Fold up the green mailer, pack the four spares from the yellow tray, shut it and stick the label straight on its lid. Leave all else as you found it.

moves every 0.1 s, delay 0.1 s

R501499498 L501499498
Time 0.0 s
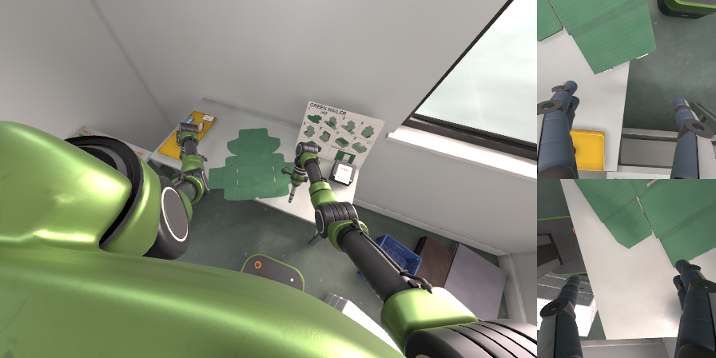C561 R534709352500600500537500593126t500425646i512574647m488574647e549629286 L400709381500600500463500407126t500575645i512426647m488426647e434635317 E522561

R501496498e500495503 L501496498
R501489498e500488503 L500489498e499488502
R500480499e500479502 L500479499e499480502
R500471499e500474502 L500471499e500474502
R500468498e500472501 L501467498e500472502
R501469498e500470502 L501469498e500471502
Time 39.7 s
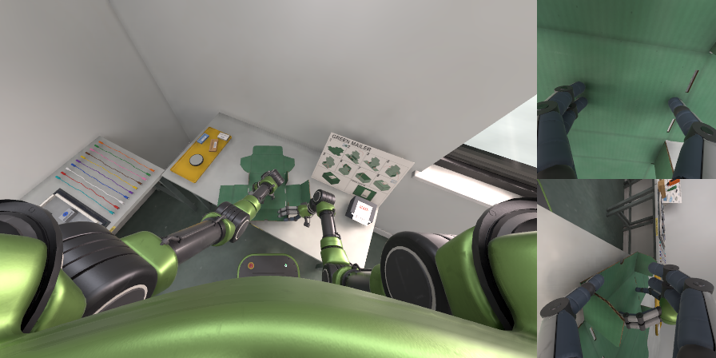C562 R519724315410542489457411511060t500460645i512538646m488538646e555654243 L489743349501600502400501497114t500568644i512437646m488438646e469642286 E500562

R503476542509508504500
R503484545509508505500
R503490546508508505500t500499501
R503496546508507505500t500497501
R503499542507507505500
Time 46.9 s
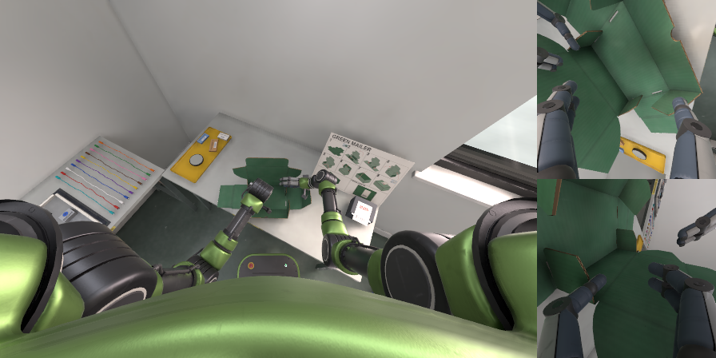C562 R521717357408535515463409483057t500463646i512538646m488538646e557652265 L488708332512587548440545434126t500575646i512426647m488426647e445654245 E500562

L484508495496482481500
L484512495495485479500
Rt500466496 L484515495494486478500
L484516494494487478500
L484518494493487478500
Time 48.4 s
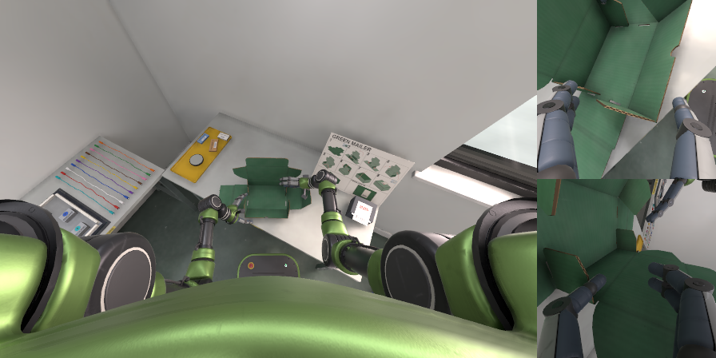C562 R521717357408535516462409483058t500463646i512538646m488538646e557652265 L471728326553569549526541413126t500575646i512426647m488426647e446654233 E500562

L502490542481501499500
L502488550479502499500t500499500
L502489551481502500500
L502492539487501500500t500497501
L502495523
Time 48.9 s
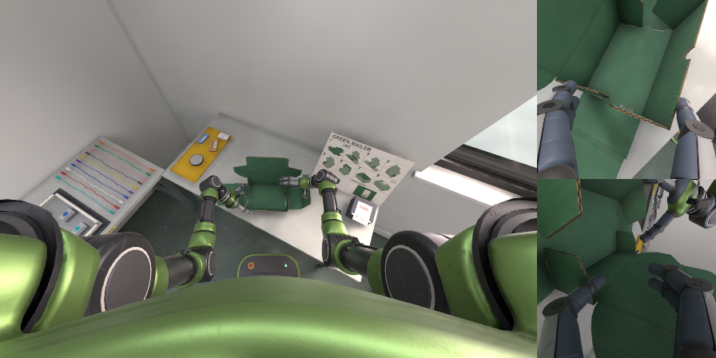C562 R521717357408535516462409483058t500462646i512538646m488538646e557652265 L471725341556576533527521406126t500578644i512426647m488426647e444653258 E500562

Lt500496502
R500511496 Lt500495502
hold
hold
L502502510499503500500t500496502
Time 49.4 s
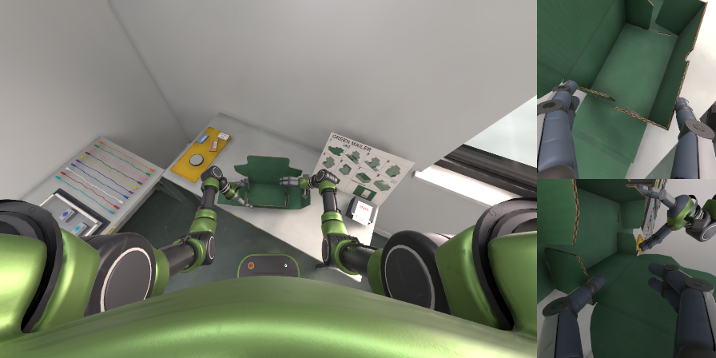C562 R521717357408535516462409483058t500462646i512538646m488538646e557652265 L471724346556578528526515405126t500576645i512426647m488426647e443652266 E500562

L503504517497506500500
L504506518492507499500
L503509514487506499500
L503512508484504499500
L503513505484503499500t500496501
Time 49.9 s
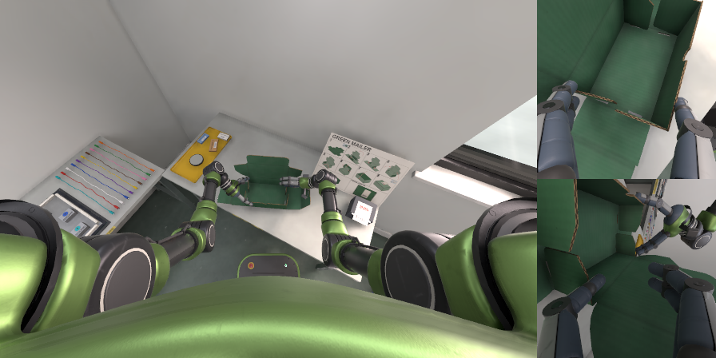C562 R521717357408535516462409483058t500462646i512538646m488538646e557652265 L472726350559579519521508402126t500575646i512426647m488426647e442649277 E500562

Rt500468495 L503510502488502499500
Rt500468495 L501509500
Rt500468496
Lt500498501
Lm500501500
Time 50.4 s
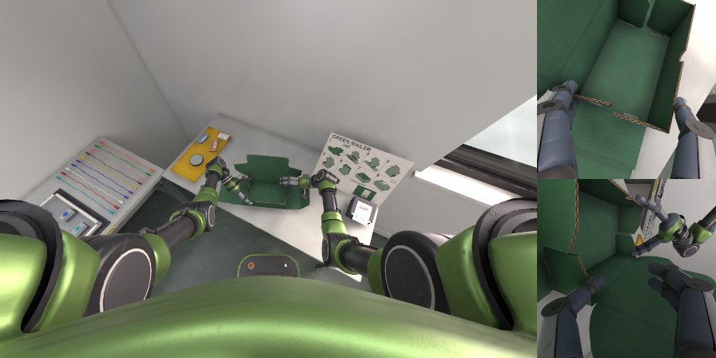C562 R520717358408535516462409482059t500461645i512538646m488538646e557652266 L472728351561579507516496401126t500574646i512426647m488425647e441643290 E500562

hold
R501510496
R505493495t500468496 Lt500498501
R512472494496500501500
R528462492494501499500
